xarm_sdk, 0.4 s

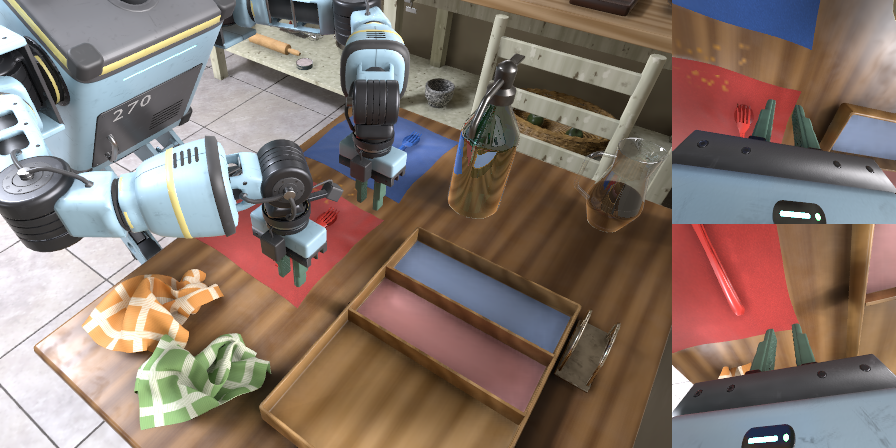R 615 -133 813, 0 -1 -100, 100 0 0, 23. L 614 90 816, -1 1 -100, 100 0 -1, 25. Base. Camera 990 -496 1446, -43 56 -71, 79 61 0
right.set_servo_cartesian([615.2, -132.7, 813.3, -179.8, 0.7, 90.0])
right.set_gripper_position(179)
left.set_servo_cartesian([613.8, 90.2, 816.2, -179.7, -0.5, 90.2])
left.set_gripper_position(194)
base.move(0.0, 0.0, 0.0)

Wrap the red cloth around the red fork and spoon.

right.set_servo_cartesian([616.6, -132.8, 805.3, -179.9, 0.7, 89.9])
left.set_servo_cartesian([615.1, 90.2, 805.3, -179.9, -0.5, 90.2])
left.set_gripper_position(178)
base.move(0.1, 0.0, 0.0)
